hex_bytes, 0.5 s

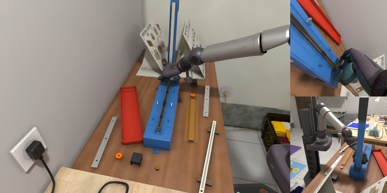R 104 517 822, 4 91 42, -98 -5 20, 9, tips 18 30 107, 17 65 108, 6 43 74, -10 40 66, -22 39 60. Base. Camera 596, -2 59 81, 100 4 0

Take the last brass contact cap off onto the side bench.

8127F8827800800800E58800800800800800800800800800800800800800800800800800800
